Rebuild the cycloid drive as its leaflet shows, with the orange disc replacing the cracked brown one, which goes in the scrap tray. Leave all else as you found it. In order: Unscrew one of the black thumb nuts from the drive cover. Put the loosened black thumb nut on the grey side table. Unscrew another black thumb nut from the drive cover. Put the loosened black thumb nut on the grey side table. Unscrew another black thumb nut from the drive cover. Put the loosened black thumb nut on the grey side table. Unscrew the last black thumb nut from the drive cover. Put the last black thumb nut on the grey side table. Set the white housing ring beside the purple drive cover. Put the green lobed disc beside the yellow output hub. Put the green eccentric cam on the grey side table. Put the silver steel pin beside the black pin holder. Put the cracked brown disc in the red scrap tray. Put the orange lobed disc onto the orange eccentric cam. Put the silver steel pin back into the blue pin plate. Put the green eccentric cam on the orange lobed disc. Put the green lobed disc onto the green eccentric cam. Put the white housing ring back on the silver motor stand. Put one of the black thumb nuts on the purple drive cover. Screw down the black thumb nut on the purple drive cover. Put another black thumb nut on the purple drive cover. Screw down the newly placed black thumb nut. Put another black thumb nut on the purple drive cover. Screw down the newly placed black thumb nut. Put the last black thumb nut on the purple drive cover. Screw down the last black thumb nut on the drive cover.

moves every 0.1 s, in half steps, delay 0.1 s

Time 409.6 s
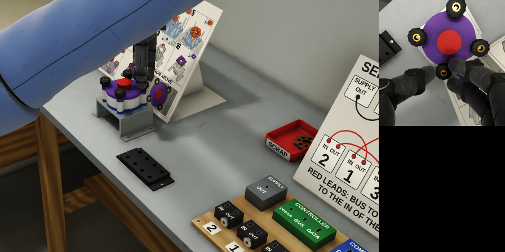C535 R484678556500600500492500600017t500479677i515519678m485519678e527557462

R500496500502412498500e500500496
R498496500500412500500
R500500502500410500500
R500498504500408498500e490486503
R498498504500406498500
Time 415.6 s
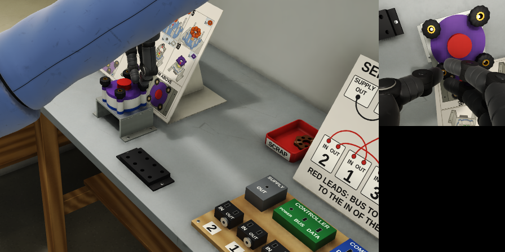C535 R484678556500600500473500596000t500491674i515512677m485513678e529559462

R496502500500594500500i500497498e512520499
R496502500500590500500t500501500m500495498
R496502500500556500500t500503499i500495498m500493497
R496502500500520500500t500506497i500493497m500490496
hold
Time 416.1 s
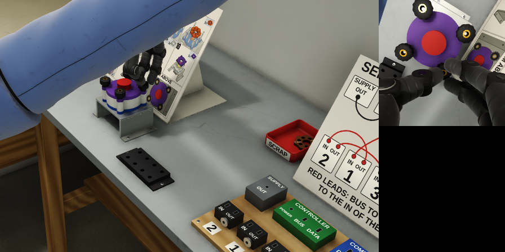C535 R483678556500600500547500588000t500491674i515512677m485514678e531563463

Ri500492497
hold
R496498498500500500500t500502499i500496498m500494497
R496496498500490500500t500495501i500502500m500500499
R498496498500456500500t500490503i500506501m500504500e497490496
R498496498500422500500t500489503i500507501m500505500
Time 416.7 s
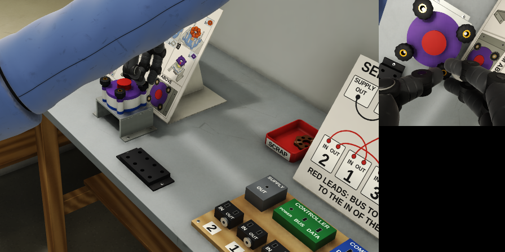C535 R483678556500600500541500591002t500489674i515513677m485514677e531563462

R498496500500408498500t500491503i500505501m500505501e492484497
R500498500500406498500t500497501m500502501
R502498500500408500500e492486497
R500498502500406500500
R500496502500404500500
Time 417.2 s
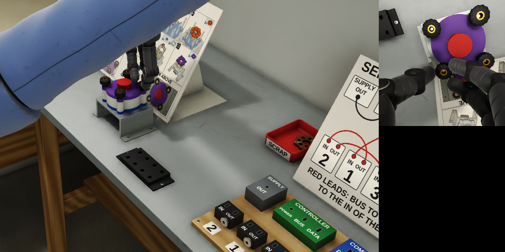C535 R484678556500600500457500590017t500479677i515519678m485519678e528558462

R498498502500404500500e492486499
R500498502500404498500
R500496502500404498500e488482501
R498498502500404500500
R498498502500404500500e490484501
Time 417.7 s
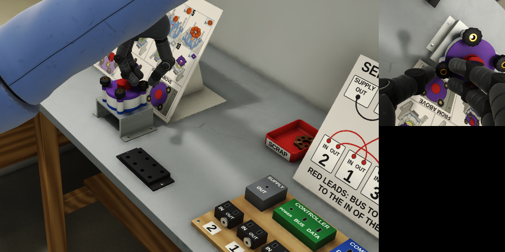C535 R484678556500600500402500521017t500479677i515519678m485519678e525554462

R498498504500404498500
R496496503500404498500e486480502
R496498502500426500500t500506500i500495500m500494500
R496500500
R498502500500498500500t500502500i500499500m500499500
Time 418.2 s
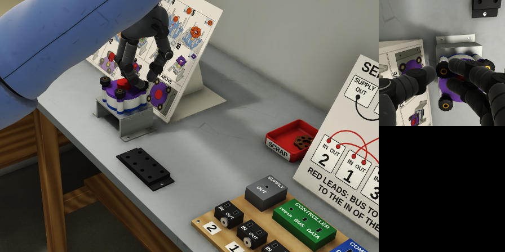C535 R484678557500600500416500446011t500482677i515517678m485516679e521548463

R498502500500508500500t500504498i500497499m500496498
R498502500500528500500t500505497i500496498
R498500498500564500500t500505498i500496499e512518497
R498500498500588500500
R496500498500596500500m500497499e518524498
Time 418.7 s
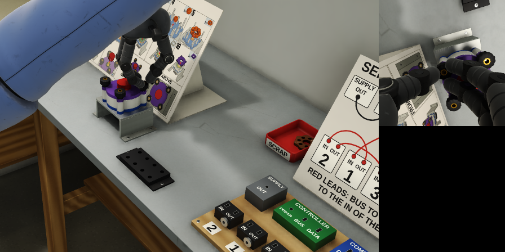C535 R484679557500600500403500475005t500487675i515514677m485514677e523550462

R496502498500598500500t500503499i500497499m500496499
R496502500500600500500e516524500
R496502500500598500500t500504499i500497499m500494498
R496502500500598500500e514524500
R498502502500598500500t500503499i500497498m500493497
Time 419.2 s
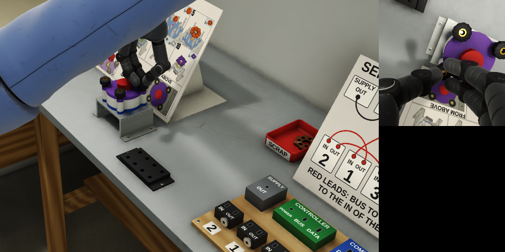C535 R484678556500600500421500561000t500490674i515510677m485515678e526555462

R498502502500600500500e516524498
R498502502502600500500t500504499i500497499m500491497
R498502500500598500500e514524498
R498502500500598500500t500506498i500497499m500490497
R500502502500600500500e512520499
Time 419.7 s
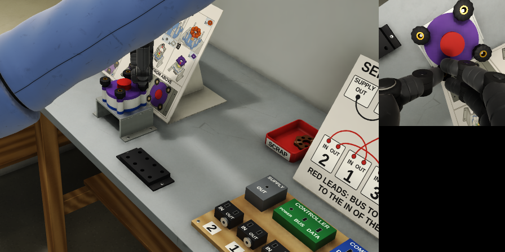C535 R483678556500600500499500600000t500491674i515506676m485515678e529560462

R500502500500590500500t500504498i500502500m500491497
R500502498500556500500t500501499i500505501m500492497
Rt500499500i500507502m500494497
Rm500494498
Rt500502500i500504502m500492498
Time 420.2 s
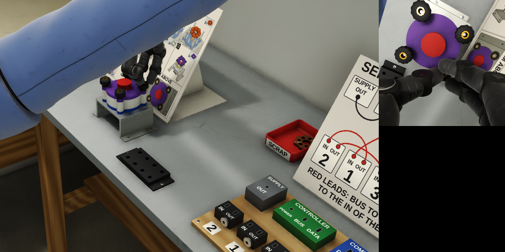C535 R483678556500600500548500588000t500491673i515505674m485516678e531563463

Rt500506498i500501501m500488497
Rm500488496
Rt500505498i500502501m500489496
R500498498t500498500i500507502m500495498
R500492498t500489502i500514503m500503499
R498480498t500486503i500516504m500506500e493482493
R494464499500492500500i500513503m500507501e481462490
R490450499500470500500t500486501i500514501m500513501e477456487
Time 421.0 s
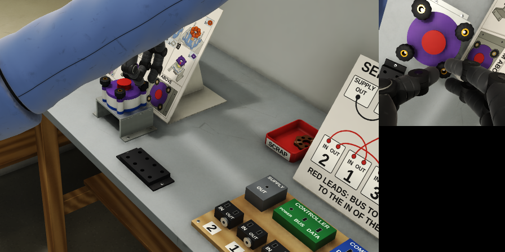C535 R483677556500600500549500587011t500483676i515516677m485517677e530562462

R482434498500448498500t500481500i500519500m500519500
R472416497500434498500t500482500i500518500m500518500
R460408495498428500500e464442484
R447410492498428500500e459440487
R441422491500428500500e461446489
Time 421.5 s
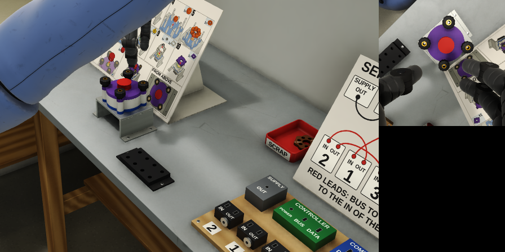C535 R478658555500600500501500600057t500459677i515539678m485538678e522547457

R445440491500426500500e469458492
R460462495498440500500e478474497
R480482498498470500500e490490501
hold
hold
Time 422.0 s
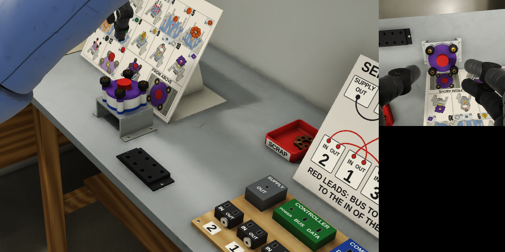C535 R467644553501600500449500586060t500458677i515540678m485540678e514536455

hold
hold
hold
hold
hold
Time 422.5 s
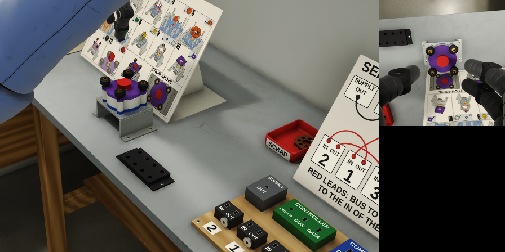C535 R467644553500600500449500586060t500458677i515540678m485540678e514536455

hold
hold
hold
hold
hold
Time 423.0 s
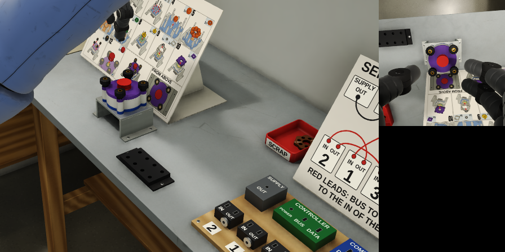C535 R467644553500600500449500586060t500458677i515540678m485540678e514536455

done
